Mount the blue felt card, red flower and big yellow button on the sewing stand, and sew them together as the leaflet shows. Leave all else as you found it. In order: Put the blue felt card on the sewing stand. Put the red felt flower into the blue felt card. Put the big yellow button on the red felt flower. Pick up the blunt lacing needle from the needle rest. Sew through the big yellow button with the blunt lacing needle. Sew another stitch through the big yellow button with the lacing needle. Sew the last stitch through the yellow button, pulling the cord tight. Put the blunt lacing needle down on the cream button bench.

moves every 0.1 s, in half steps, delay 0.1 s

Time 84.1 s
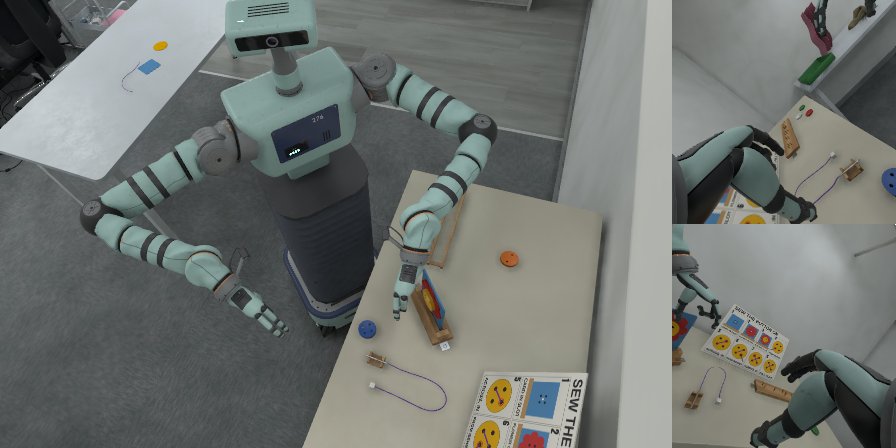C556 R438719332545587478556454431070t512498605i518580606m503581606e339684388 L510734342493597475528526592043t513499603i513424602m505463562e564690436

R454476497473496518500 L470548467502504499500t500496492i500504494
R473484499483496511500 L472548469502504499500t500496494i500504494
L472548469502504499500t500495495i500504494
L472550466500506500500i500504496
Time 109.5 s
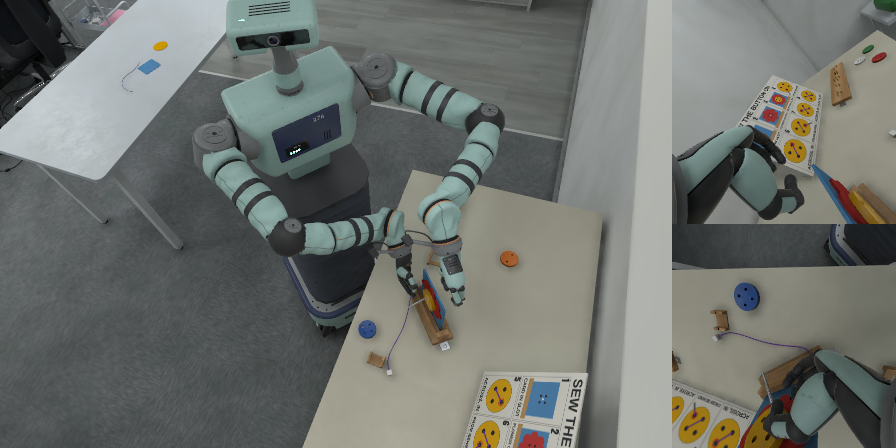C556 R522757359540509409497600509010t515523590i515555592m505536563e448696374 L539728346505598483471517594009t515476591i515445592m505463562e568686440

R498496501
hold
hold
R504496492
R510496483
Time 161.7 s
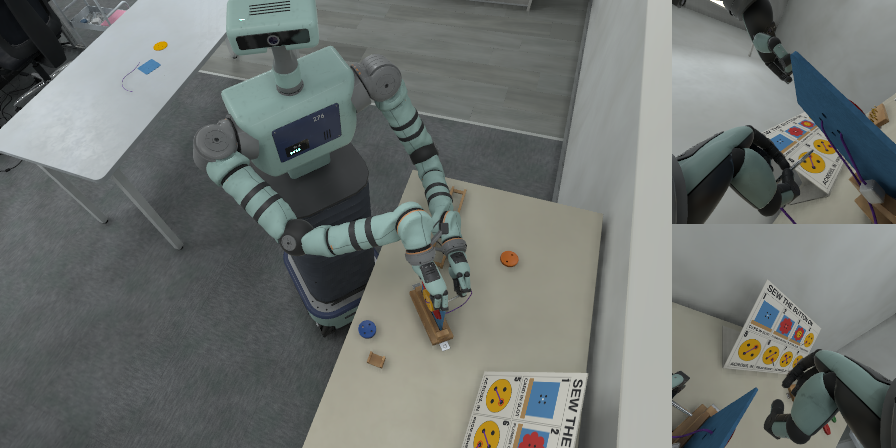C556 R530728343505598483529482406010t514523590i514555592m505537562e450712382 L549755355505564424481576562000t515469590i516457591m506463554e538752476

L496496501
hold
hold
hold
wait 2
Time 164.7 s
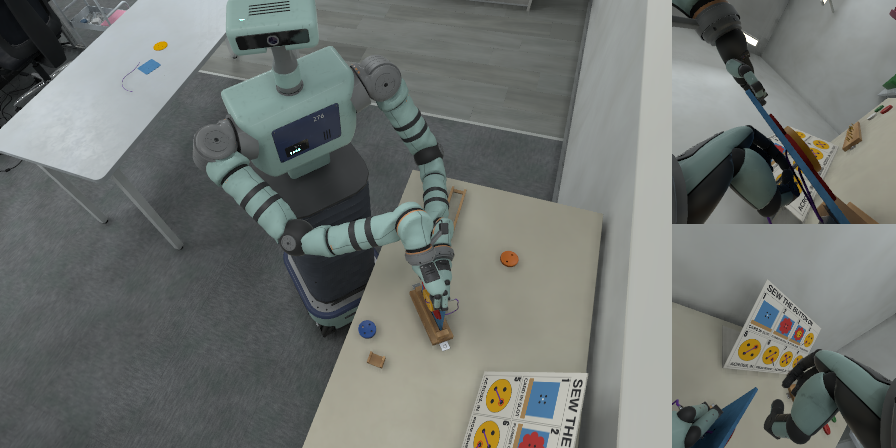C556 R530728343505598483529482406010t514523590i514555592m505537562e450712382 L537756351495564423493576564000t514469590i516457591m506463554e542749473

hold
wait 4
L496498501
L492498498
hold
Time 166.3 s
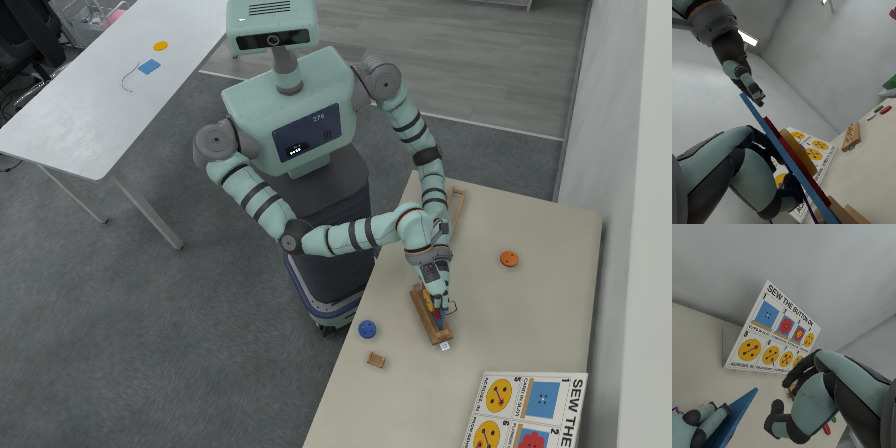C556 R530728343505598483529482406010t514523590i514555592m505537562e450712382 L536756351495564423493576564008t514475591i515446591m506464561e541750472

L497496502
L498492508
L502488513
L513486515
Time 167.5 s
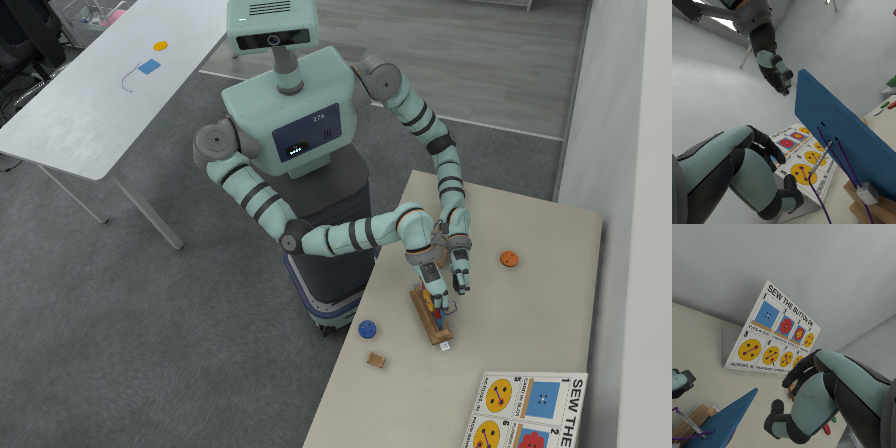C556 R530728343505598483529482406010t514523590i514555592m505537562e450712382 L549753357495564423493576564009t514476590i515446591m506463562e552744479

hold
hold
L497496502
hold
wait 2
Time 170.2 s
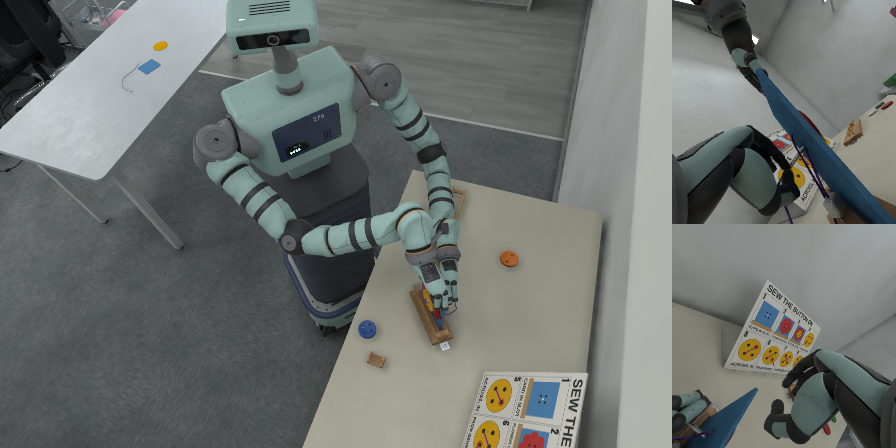C556 R530728343505598483529482406010t514523590i514555592m505537562e450712382 L541758352495564423493576564000t514469591i516455592m506463562e545748474

Lt501495496i501507496m500500497
Lt500496498i501506497
L497494502t500495498m500500497
L495490503t500494498
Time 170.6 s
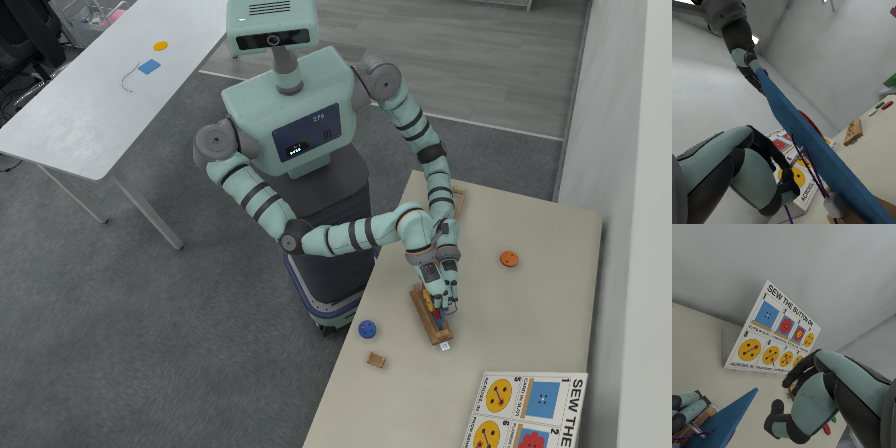C556 R530728343505598483529482406010t514523590i514555592m505537562e450712382 L541758352495564423493576564000t515469590i516456591m506463560e545748474

L495488503t500494497i501506497m500500497
L496490505
L496490505
L495488503m500500497
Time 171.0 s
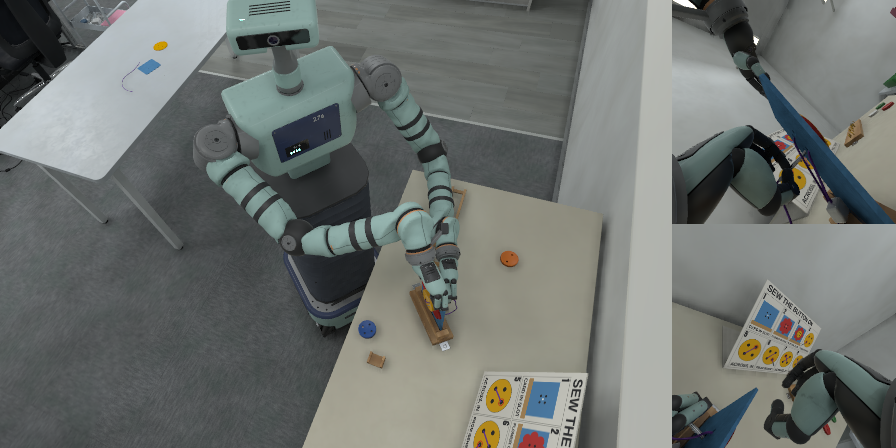C556 R530728343505598483529482406010t514523590i514555592m505537562e450712382 L541757353495564423493576564000t515469590i516457592m506463557e545748474

hold
hold
L497496502
Lm500499499
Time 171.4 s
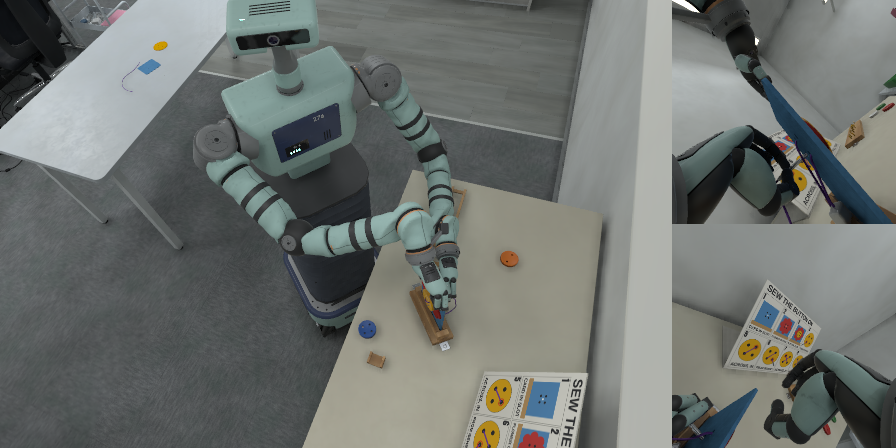C556 R530728343505598483529482406010t514523590i514555592m505537562e450712382 L541756353495564423493576564000t515469590i516457592m506463554e545748474

hold
hold
hold
hold
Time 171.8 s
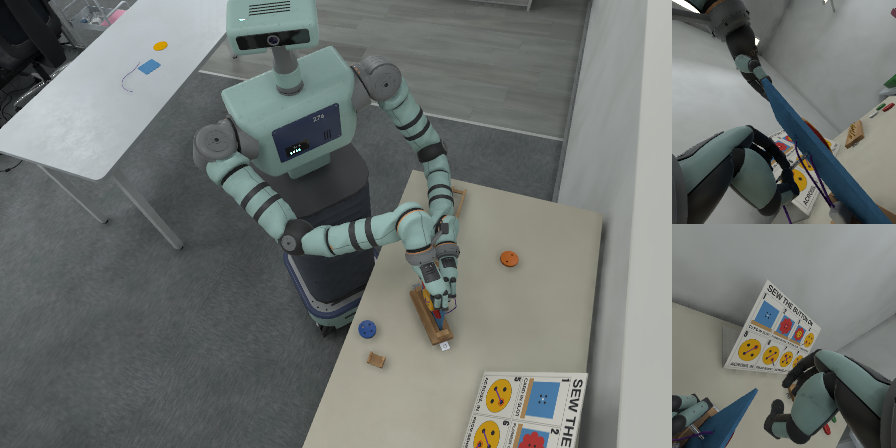C556 R530728343505598483529482406010t514523590i514555592m505537562e450712382 L541756353495564423493576564000t515469590i516457592m506462553e545748475

hold
hold
hold
hold
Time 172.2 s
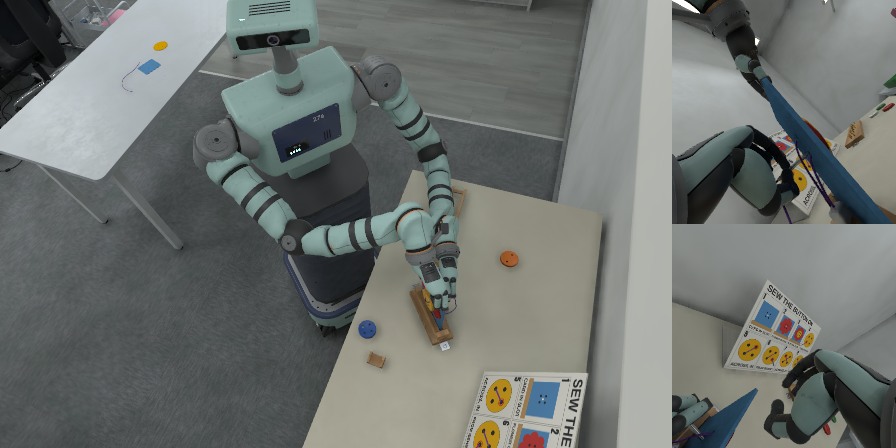C556 R530728343505598483529482406010t514523590i514555592m505537562e450712382 L541756353495564423493576564000t515469590i516457592m506462553e545748475

hold
L493496500
L489496498
L487498499
L487498499
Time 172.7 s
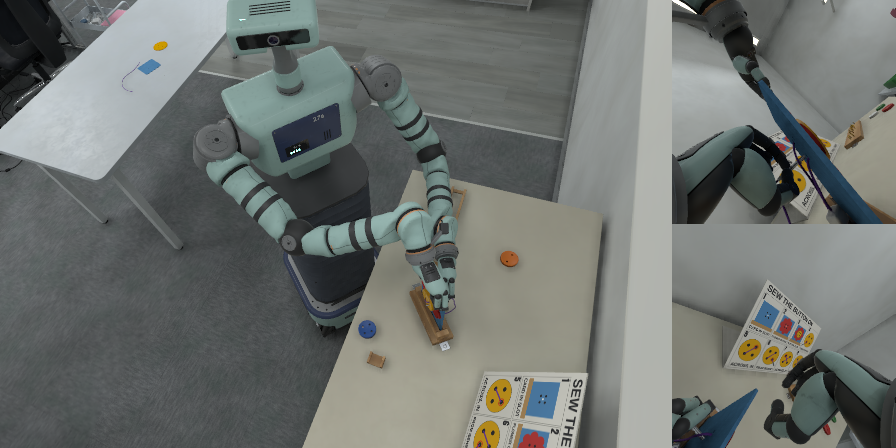C556 R530728343505598483529482406010t514523590i514555592m505537562e450712382 L539756352495564423493576564000t515469590i516457592m506462553e544748474

L487496499
L487496499
hold
hold
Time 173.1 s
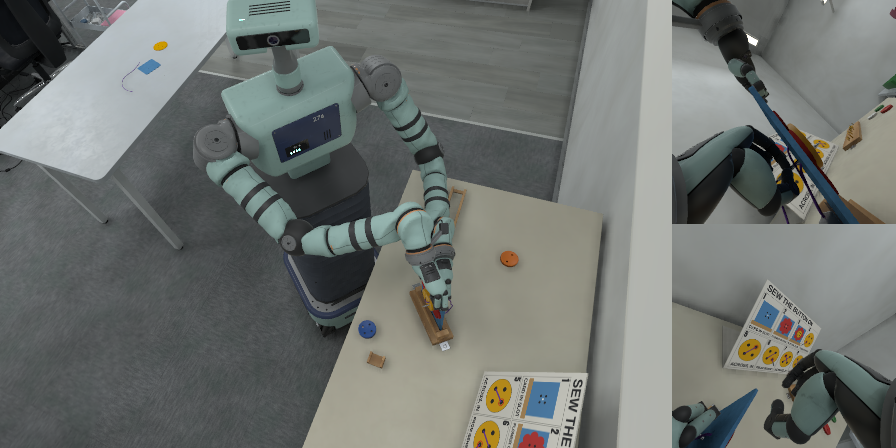C556 R530728343505598483529482406010t514523590i514555592m505537562e450712382 L537756352495564423493576564000t515469590i516457592m506462553e543749474

hold
hold
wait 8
Lt501496498i501505497
Lt500498499i500502499
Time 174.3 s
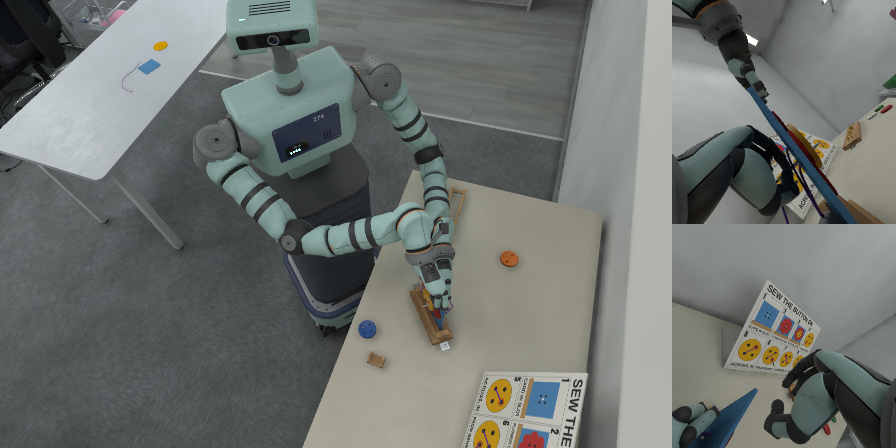C556 R530728343505598483529482406010t514523590i514555592m505537562e450712382 L537756352495564423493576564000t515469590i516457592m506462553e543749474

Lt500501500i499500500
Li500499500
Lt500502500i500498500
Lt500503500i500497500
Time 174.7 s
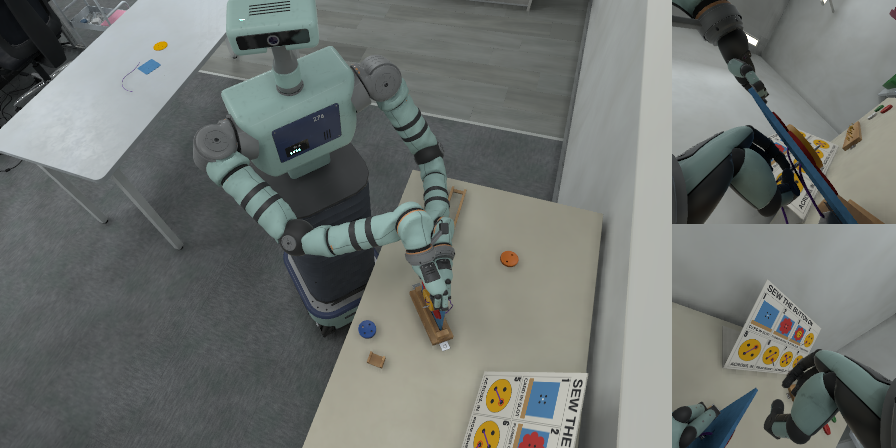C556 R530728343505598483529482406010t514523590i514555592m505537562e450712382 L537756352495564423493576564000t515469590i516456592m506462553e543749474

Lt500506500i499492500m500501503
Lt500506500i499491500m500501506
Lt500503501i499493500m500501506
Lm499500505
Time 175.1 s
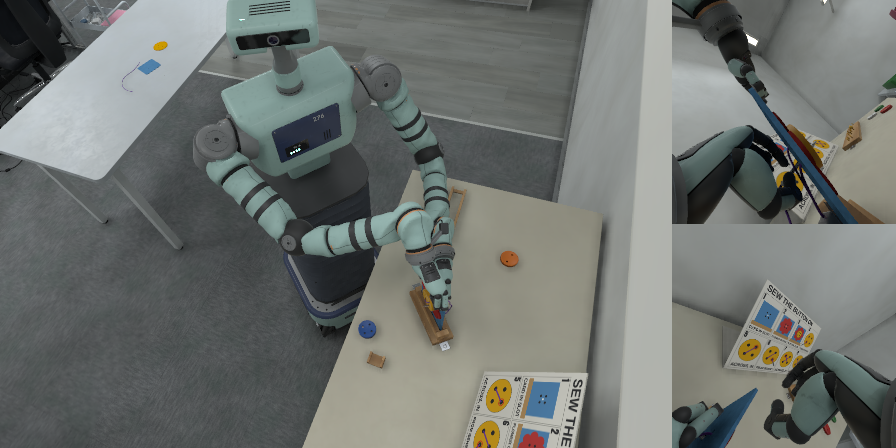C556 R530728343505598483529482406010t514523590i514555592m505537562e450712382 L537756352495564423493576564006t515475590i516449592m506463556e543749474

R494496502 L498496501i499499500m499500504
R486496500497490509500 L513496505
R476496500495480521500 L531496510
R470498498493476526500 L539494515
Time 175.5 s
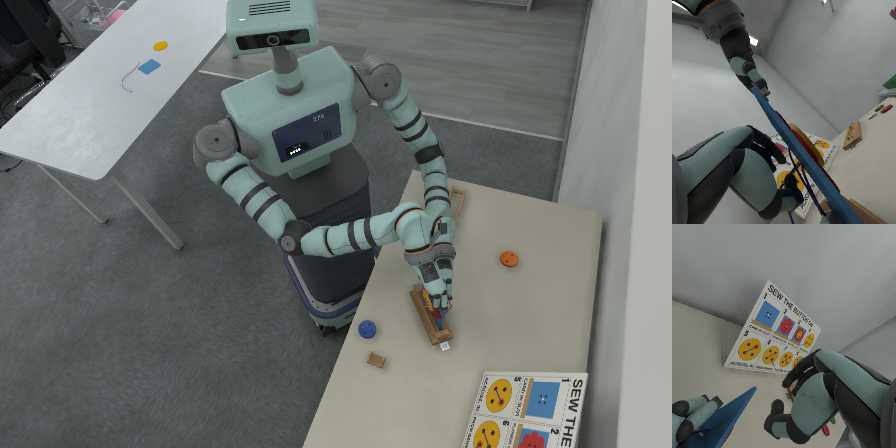C556 R529728343502598482532482407010t514523590i514555592m505537562e449712382 L539756352495564423493576564008t515475591i515446592m505464562e544749474

R468498500493476526500 L539494512498500501500
R468498500492476524500 L520492491497492507500
R468498500492474524500 L498490472497482514500
R467500498492474527500 L480492475498486511500
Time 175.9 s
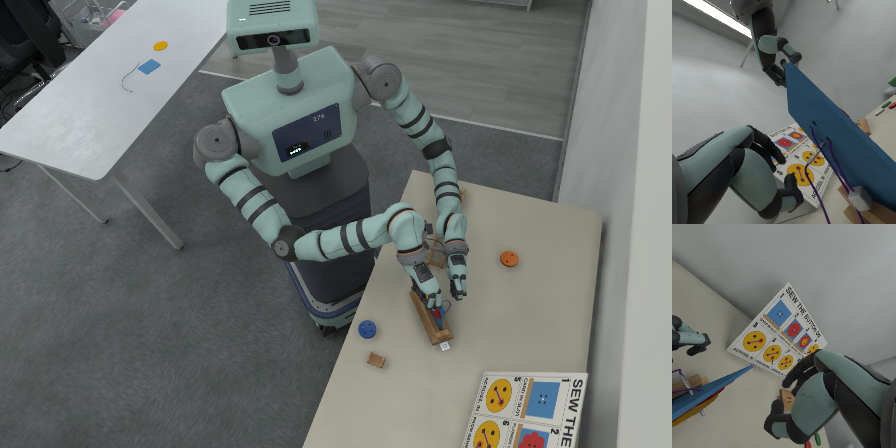C556 R523728343487596475552485416010t514523590i514555592m505537562e445713378 L547755353495563423490577563008t515475591i515446592m505464562e547746475

R468502500492476527500 L472496483499494506500
R473504503493476526500 L472494490
R473506503493476526500 L475492495
R473508503493476526500 L475492495
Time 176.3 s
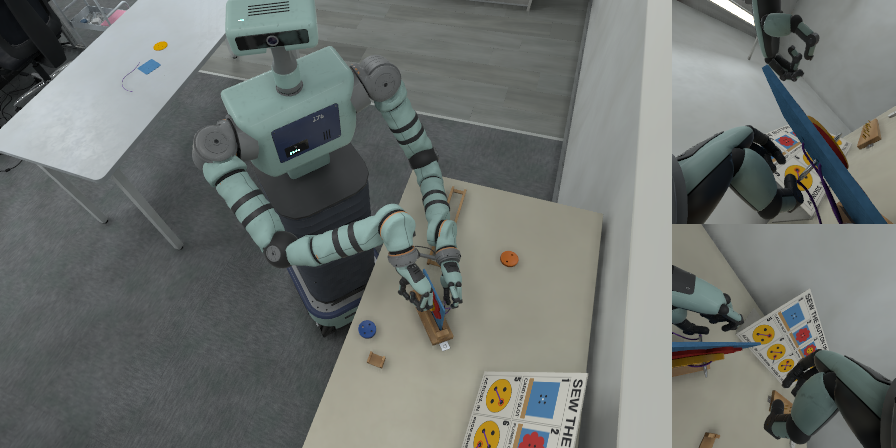C556 R516729342474590466570493429010t514523590i514555592m505537562e440714376 L542754349496562422481576562008t515475591i515446592m505464562e538751471

R473510503493476526500e480496485 L475492495
R475512505493476526500 L474492493
R476512504492476524500 L475494495
R476514504492476524500 L483494497
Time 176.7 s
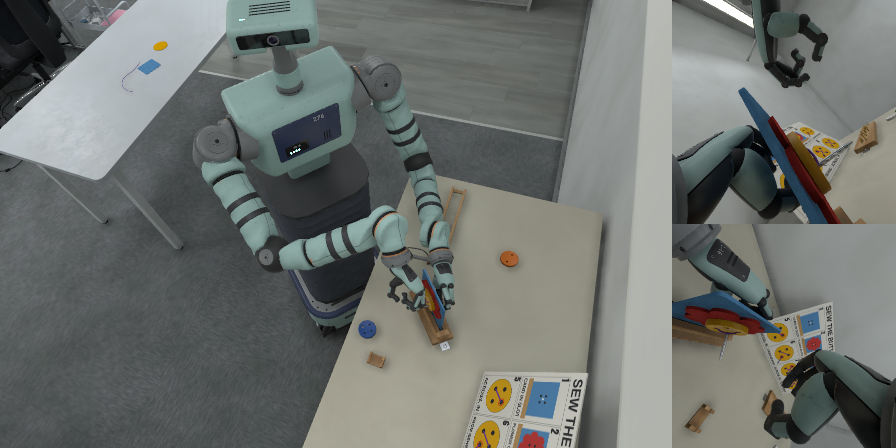C556 R510732342464582455582505444010t514523590i514555592m505537562e436715373 L537753347497562422481576562008t515475591i515446592m505464562e534752469

R476516507492476527500
R475516505492476527500
R473516503493476526500 Lt502500500
R473514503493476526500
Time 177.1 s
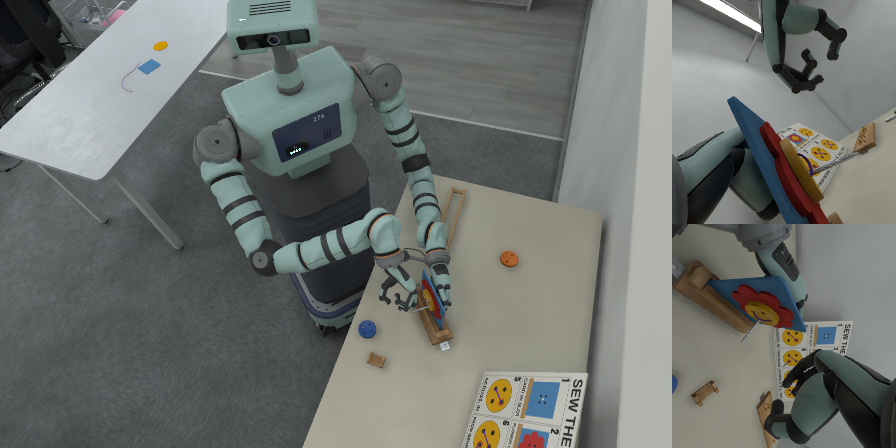C556 R506735343459572443589517457010t514523590i514555592m505537562e431715371 L536753347497562422481576562008t513476591i515446592m505464562e532753468

R475514505493476526500
R477516506493476526500 Lt503501500
R480514506492476524500
R482512505492476524500
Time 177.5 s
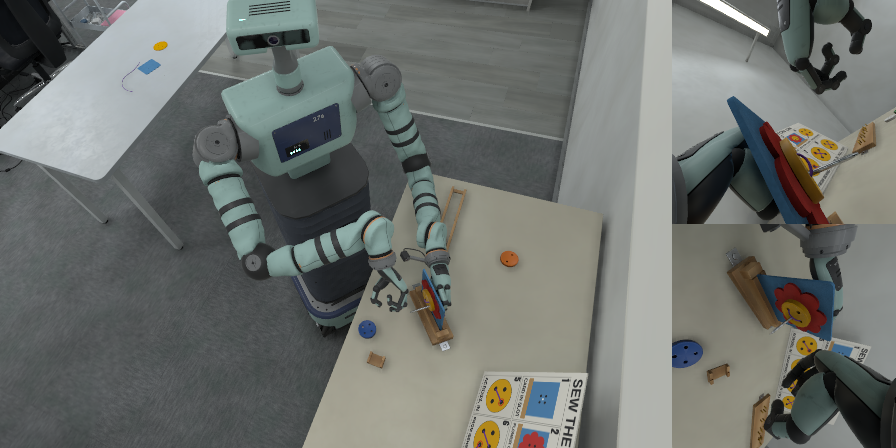C556 R500739343458558430590536475010t514523590i514555592m505537562e427716369 L536753347497562422481576562008t513476591i515446592m505464562e532753468

R483512507493474526500 Lt503500500
R486514507493476526500
R488512508493476526500 Lt504500500
R489512505493476526500e494486492 Li500499499
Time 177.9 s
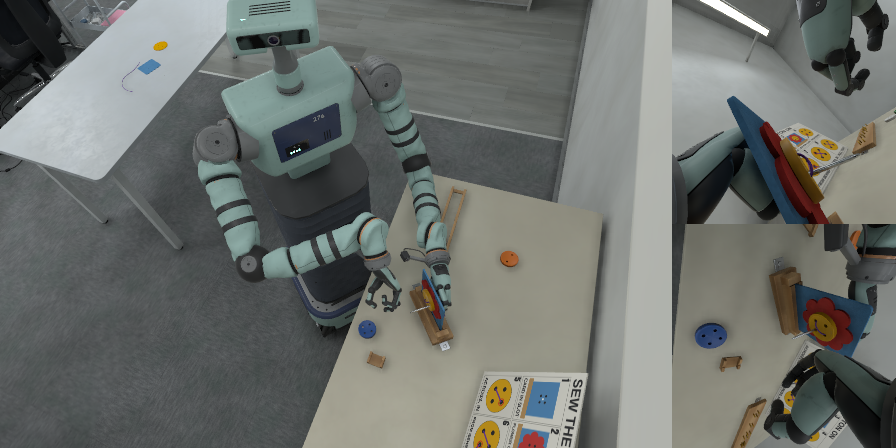C556 R497743344462545419585552490010t514523590i514555592m505537562e424715367 L536753347497562422481576562009t513476590i515446592m505464562e532753468

R489512505492476524500
R490510507492476524500
R493510507493476526500 Lt504500500i500500501
R493510507493476526500
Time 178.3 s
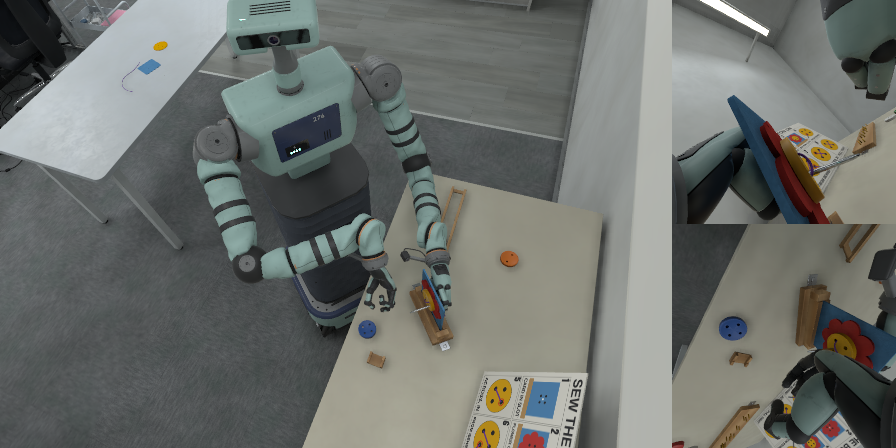C556 R496745345471533410574568501010t514523590i514555592m505537562e422713366 L536753347497562422481576562009t514476590i515445591m505464562e532753468

R493510507491476526500
R493510507491474526500 Li500501500
R494510506493474526500 Lt504500500
R494510506493476526500
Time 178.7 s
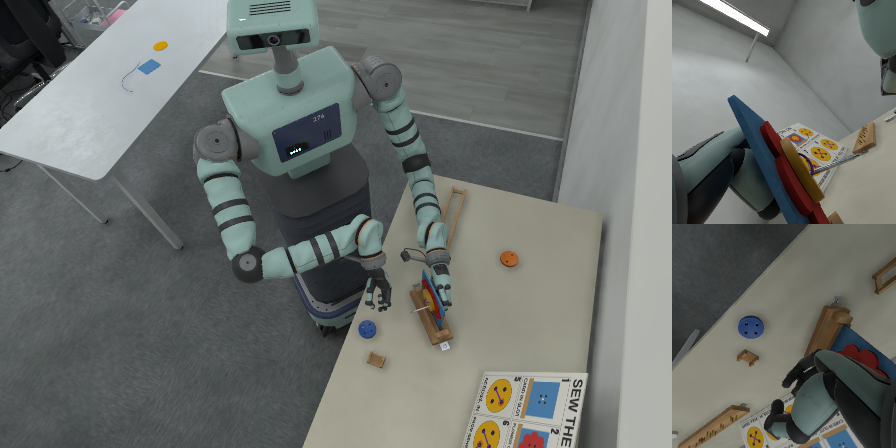C556 R496748346483522404557582509010t514523590i514555592m505537562e422711365 L536753347497562422481576562009t514476590i515445592m505464562e532753468

R494508506492476524500
R494508506492476524500 Lt505500500
R494510506493476526500
R494510506493476526500
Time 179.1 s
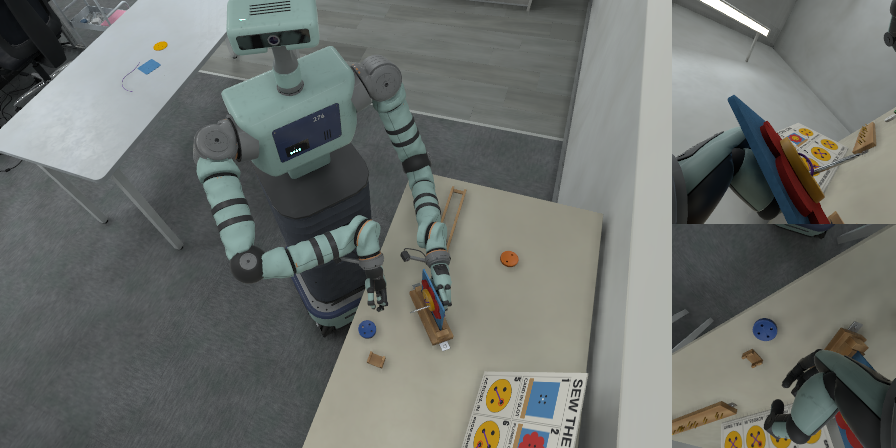C556 R496751347498515401538592513010t514523590i514555592m505537562e422710365 L536753347497562422481576562009t514476590i515445592m505464562e532753468

R494508506492476524500
R494508506492476524500
R493508504492476524500
R493508504493476526500
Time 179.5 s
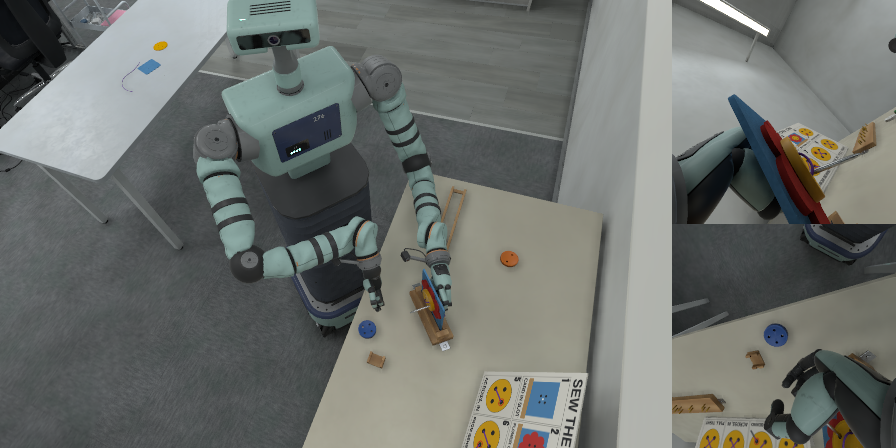C556 R496753348515510402516598512010t514523590i514555592m505537562e423708364 L536753347497562422481576562009t515476590i515445592m505464562e532753468

R493508504492476524500 Lt504500501
R495504503496484515500
hold
hold
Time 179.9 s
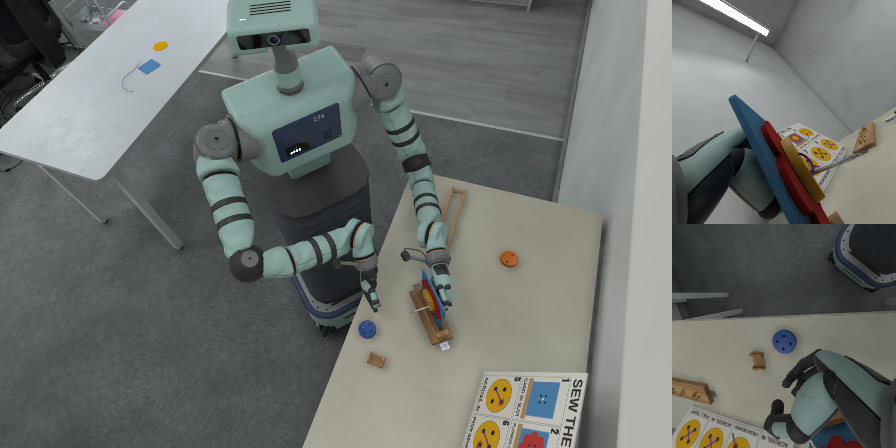C556 R496755349529509405498600508010t514523590i514555592m505537562e423706363 L536753347497562422481576562009t515476591i515445592m505464562e533753468

R497496502
hold
L505496504t504500500
L528494510502498499500
L539486512507498500500
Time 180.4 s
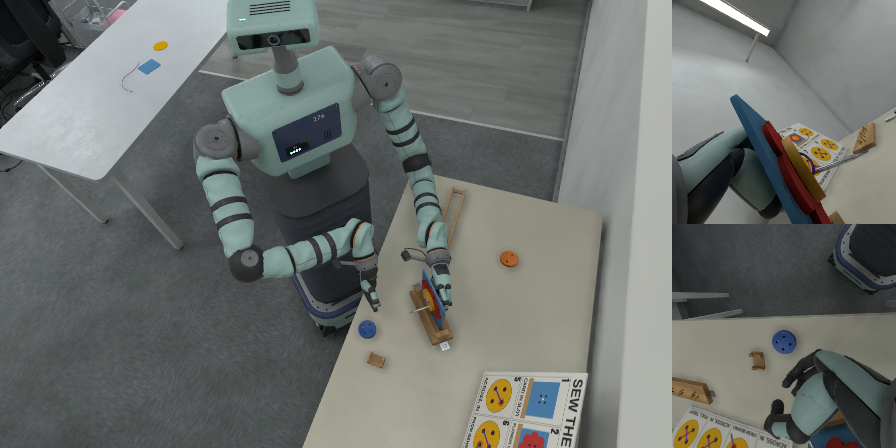C556 R496755349529509405497600509010t514523590i514555592m505537562e423706363 L536753347496562422481576562009t516476591i515445592m505464562e533752469

L533474509514496500500t498500500
R518500505500496500500 L521466505523496499500t497500500e546472486
R548502511500492500500 L510460501531494499500t497500500e545466474
R568504515500488500500 L505456497533494499500
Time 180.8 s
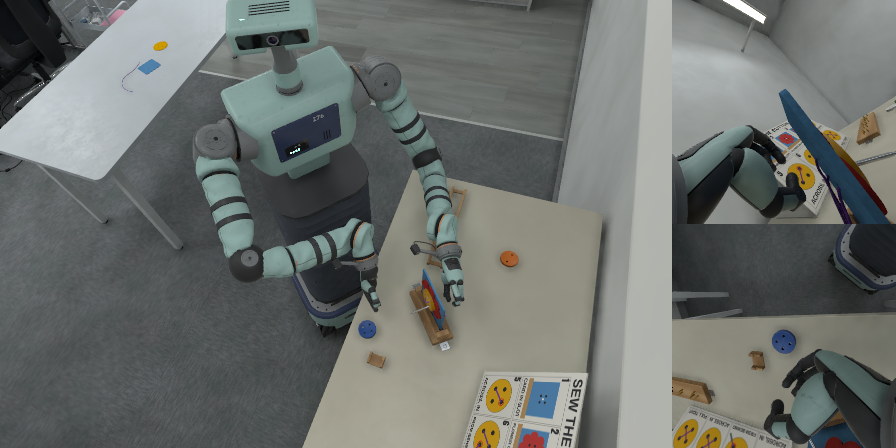C556 R497756349530509405497600509010t514523590i515555592m505537562e424706364 L544749349499570429480569569009t516476591i515445592m505464562e542748469

R573504516499486498500 L503454498533494499500
R571502515501488497500 L502454499533494499500t499501500i500499500
R559500513502492499500 L501454497535494498500
R548498511500494500500 L501454497535494498500
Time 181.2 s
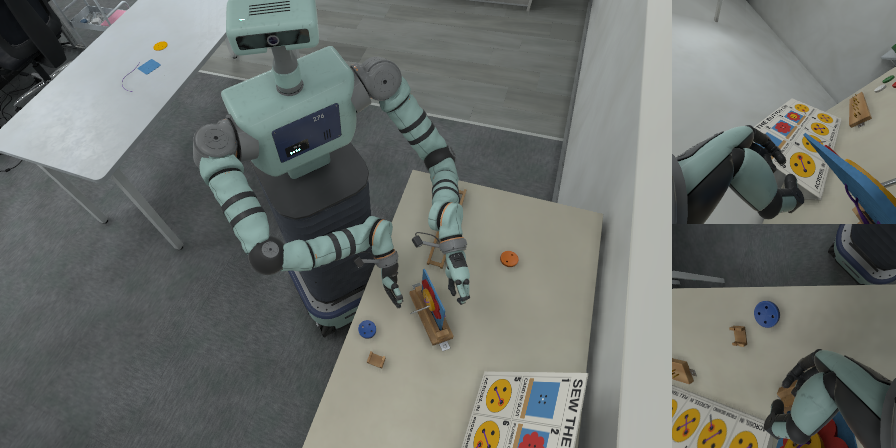C556 R514757352538509408497600509010t514523590i514555592m505537562e436707369 L545740349502586449476550583009t515476591i515445592m505464562e549740460

R540496509 L499456496533494499500
R528496505 L497458495532494498500
R512496504 L491462494529494497500
R501496502 L480470492523496499500
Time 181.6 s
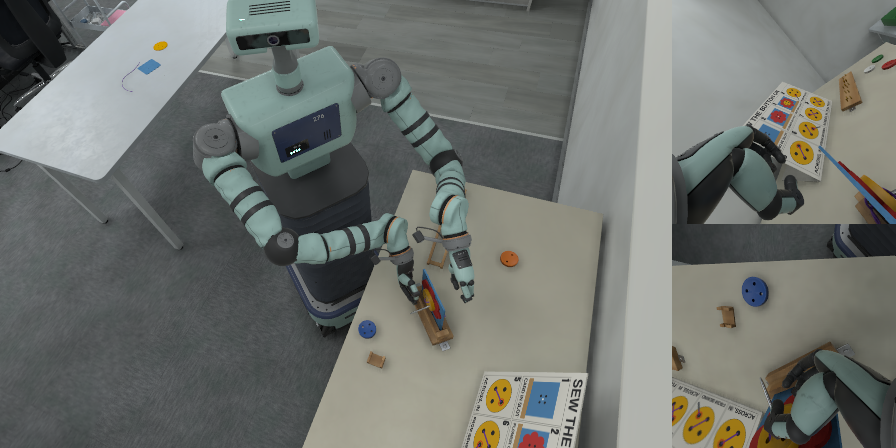C556 R523757354540509409497600508010t514523590i514555592m505537562e443707374 L545732348504596472473528592010t514477591i515444592m505464562e550731447

R498496501 L463480489513498498500
L464490490506500498500
L481494496
L493496500
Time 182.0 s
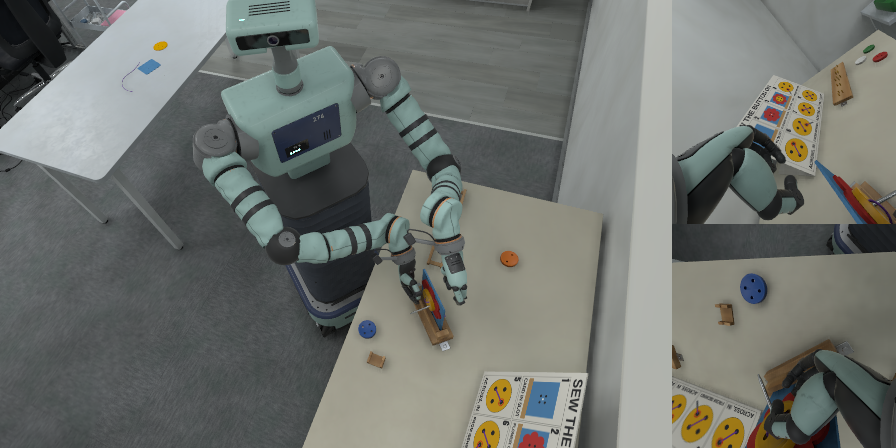C556 R524757354540509409497600509010t514523590i514555592m505537562e444707374 L540728346505598483471518594010t514477591i515444592m505464562e547726438

hold
hold
hold
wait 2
R501496494
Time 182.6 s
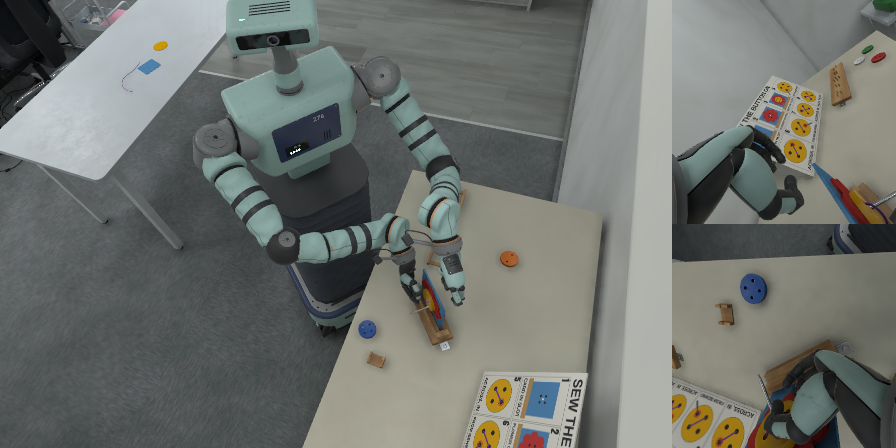C556 R524757354540509409497600509010t514523590i514555592m505537562e444707374 L539728346505598483472517594010t514477591i515444592m505464562e546726438

R507496488
R510498486
R510498486
R509496484
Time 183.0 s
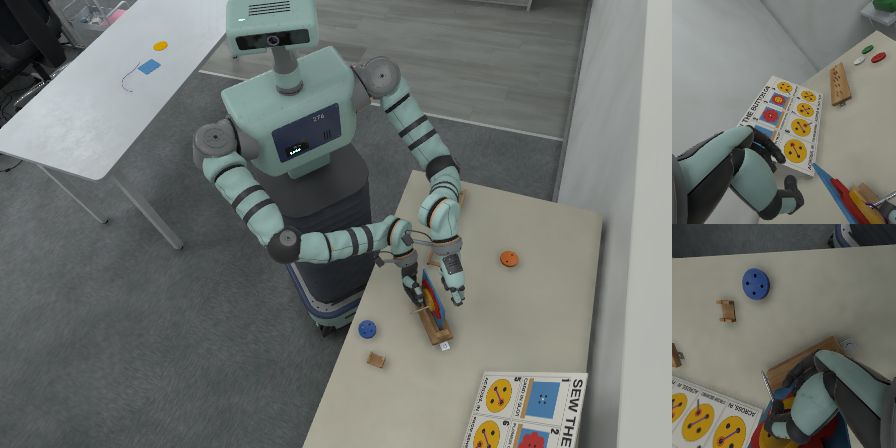C556 R525757352540509409497600508010t514523590i514555592m505537562e445706375 L539728346505598483472518594010t514477591i515444592m505464562e546726438

R507496486
hold
hold
Rt500503500i500497500
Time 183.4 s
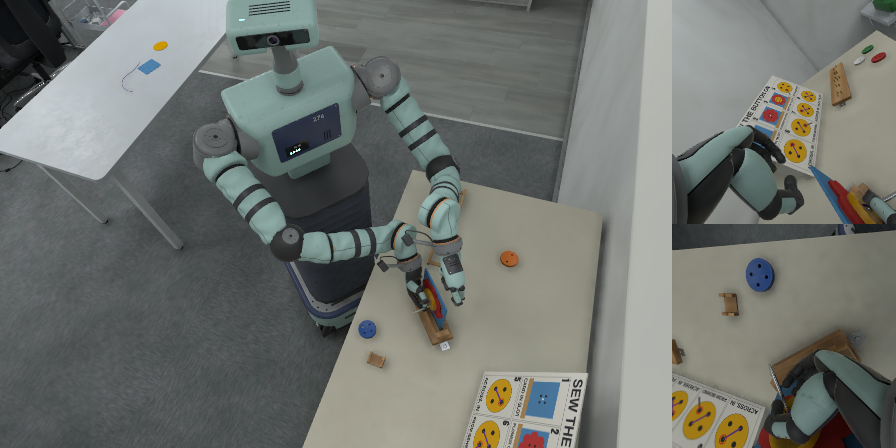C556 R527757349540509409497600509010t514523590i514555592m505537562e446706376 L539728346505598483472518594010t514477591i515444592m505464562e546726438

Rt501505500i501494500
hold
Rt500503500i501494500
R498496501i501494500
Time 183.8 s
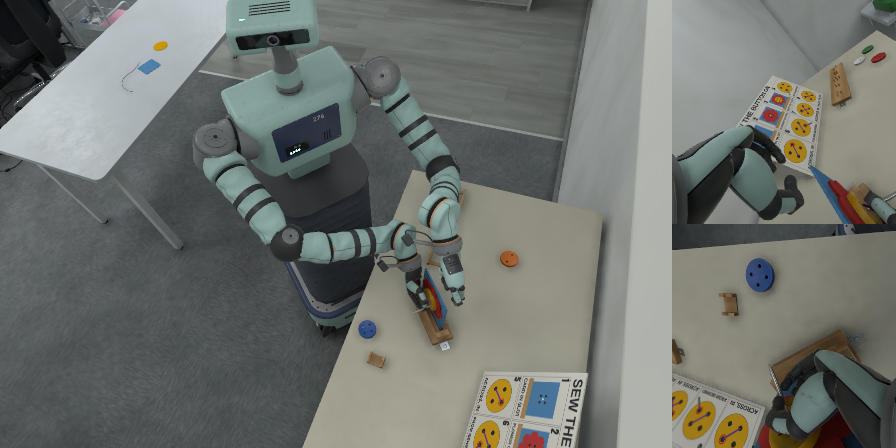C556 R527757349540509409497600509003t515527591i515550592m505537562e446706376 L539728346505598483472518594010t514477591i515444592m505464562e546726438

Rt500501500i501494500
Rt500503500i500495499
Rt500504500
Rt500501499
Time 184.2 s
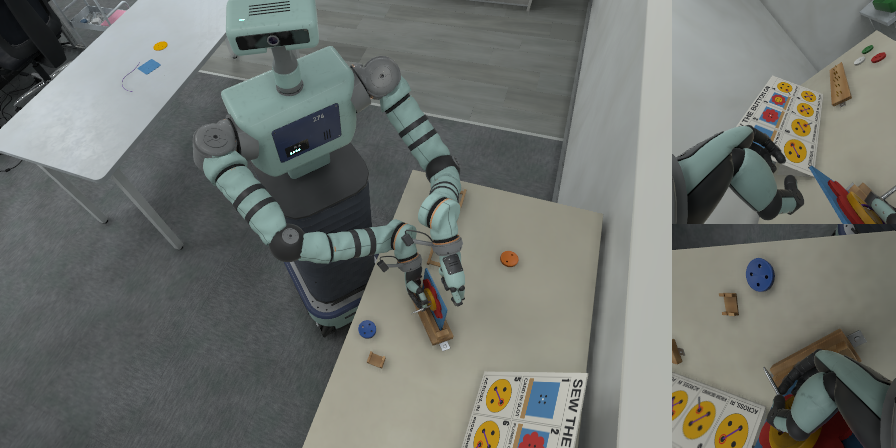C556 R527757349540509409497600509000t515529591i516544592m505537562e446706376 L539728346505598483472518594010t514477591i515444592m505464562e546726438

Rt501503497i501496497m500500499
Rt501506496i502494496m500500497
Ri501494496
Rt500508496i500493496m500500497
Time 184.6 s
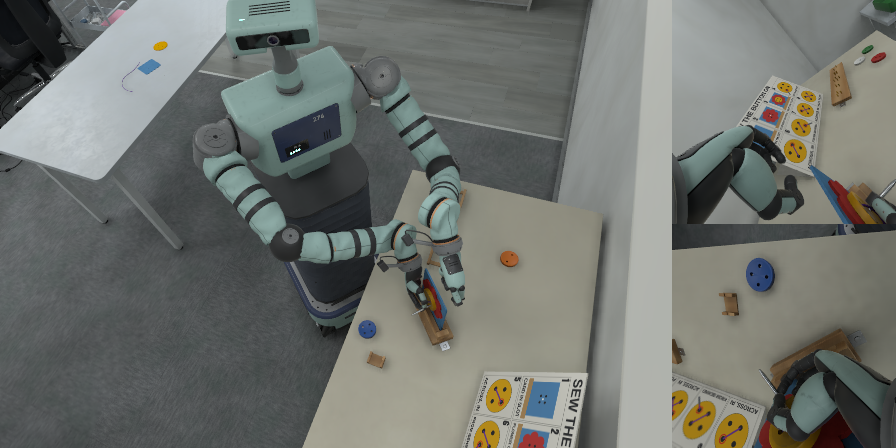C556 R527757349540509409497600508000t515530590i517542591m505537561e446706376 L539728346505598483472518594010t514477591i515444592m505464562e546726438

Rm500500497
hold
Rm500500497
hold
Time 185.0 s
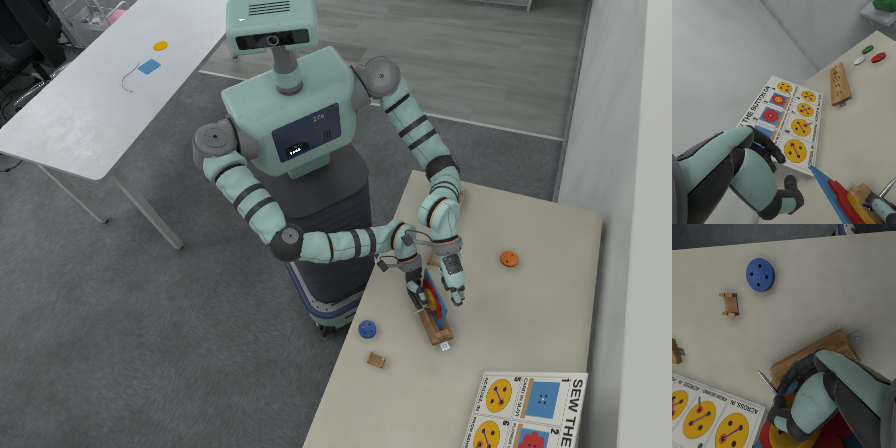C556 R527757349540509409497600509000t515530590i517541591m505537557e446706375 L539728346505598483472518594010t514477591i515444592m505464562e546726438

R496498501
R484496498m500500498
R472496495
R467494491e477492480
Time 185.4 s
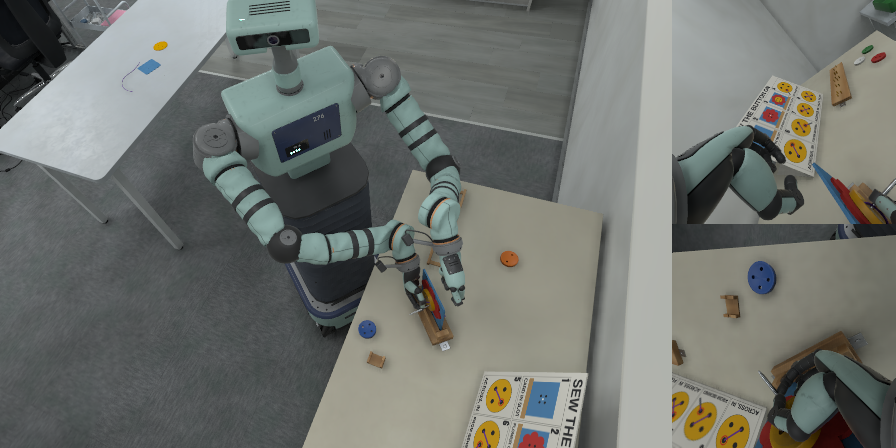C556 R525757348540509409497600509000t515530590i517541591m506537555e445706375 L539728346505598483472518594010t514477591i515444592m505464562e546726438

R466494492499502498500t501508496m500501498
R463494496500508500500 L497496502
R460494501500516500500
R454494507500526500500
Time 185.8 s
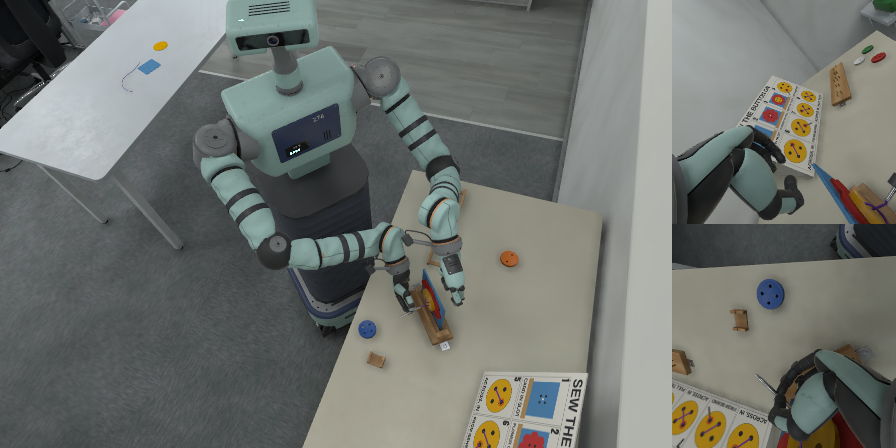C556 R518757347537509407498600509000t514530590i517541591m506538552e439705370 L539728346505598483472518594010t514477591i515444592m505464562e546726438

R449494510498534501500
R446496510498536501500
R442496510500534500500
R435496508500530500500
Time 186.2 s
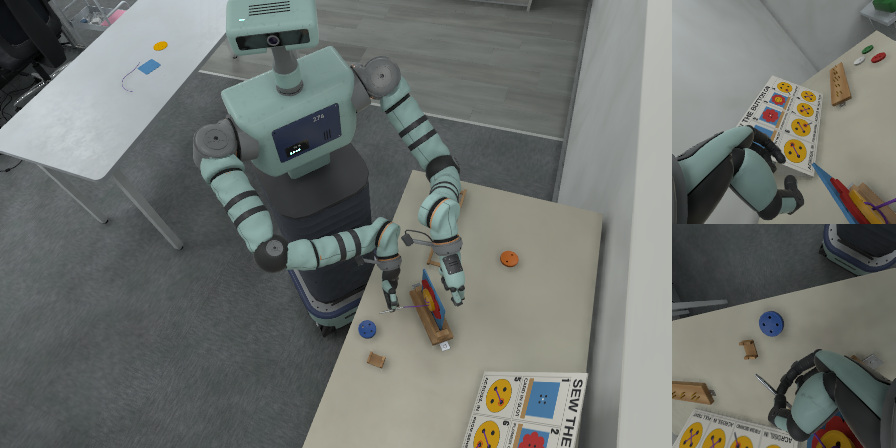C556 R506756348514509401499600509000t514530590i517541591m506538552e437708370 L539728346505598483472518594010t514477591i515444592m505464562e546726438

R430496506498522501500
R418496504498512501500
R410496503e433496473
R407498502
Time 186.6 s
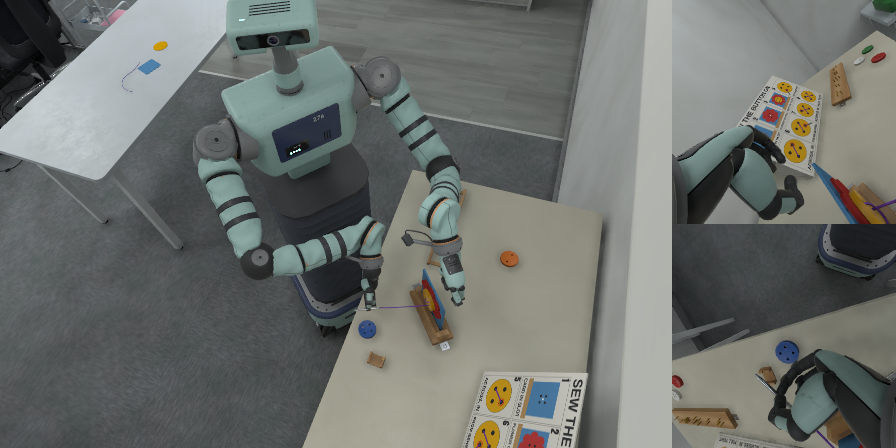C556 R489756349502509400500600509000t514530590i517541591m506538552e428711367 L539728346505598483472518594010t514477591i515444592m505464562e546726438

R409498501
R413498500
R421498500t502508496i500494496
R441498501501502502500
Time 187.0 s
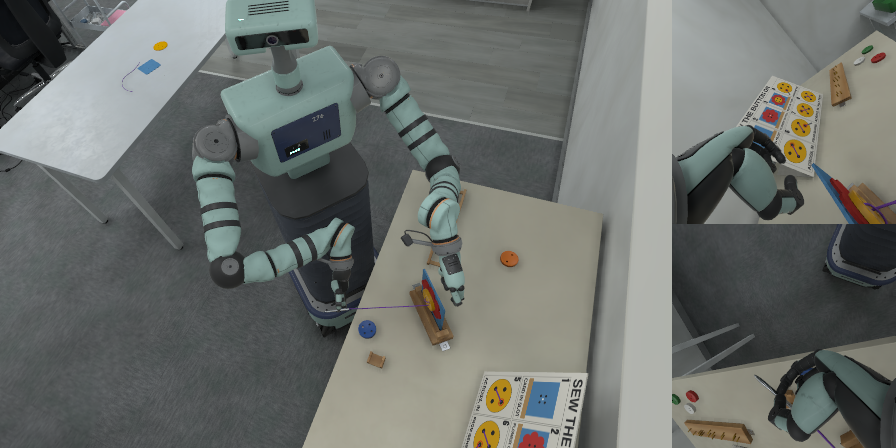C556 R470756349502509400500600509000t514530590i517542592m506538552e411709362 L539728346505598483472518594010t514477591i515444592m505464562e546726438

R460498501
R469498501
R473498503
R472498502
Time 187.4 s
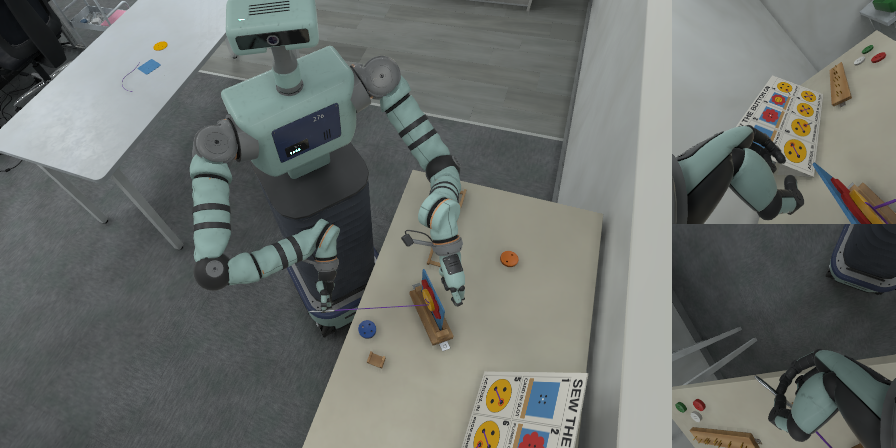C556 R461756349501509400500600509000t514530590i518542592m506538552e402708361 L539728346505598483471517594010t514477591i515444592m505464562e546726438

R472496502
R471496500
R474498501
R474498501
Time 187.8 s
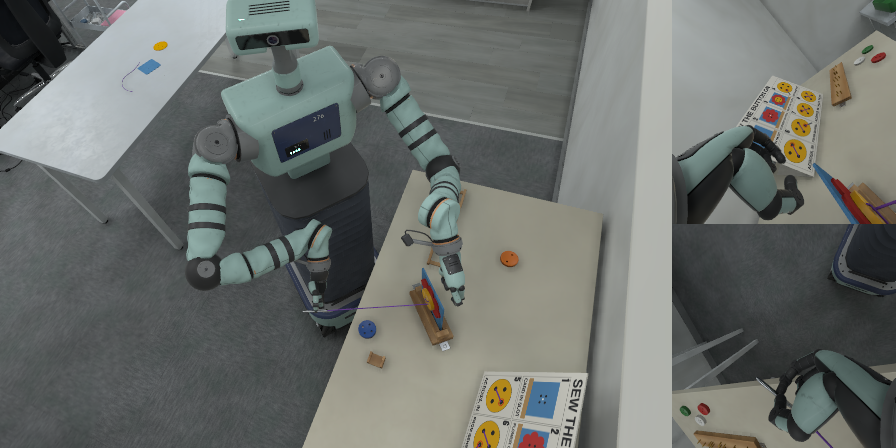C556 R456756349501509400500600509000t514530590i518542592m506538552e397707360 L539728346505598483472518594010t514477591i515444592m505464562e546726438

R477498501
R484498501t504508496
hold
hold
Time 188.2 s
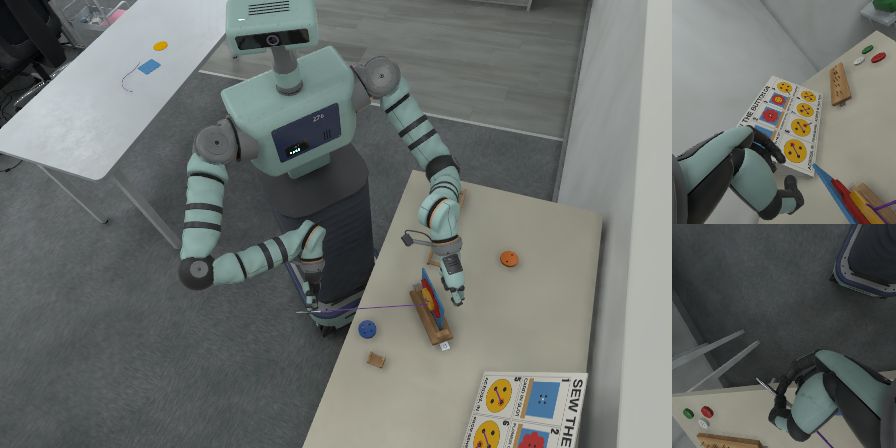C556 R452756349501509400500600509000t514530590i518542592m506538552e393706361 L539728346505598483472518594010t514477591i515444592m505464562e546726438

hold
R499498503
hold
hold
R502498503
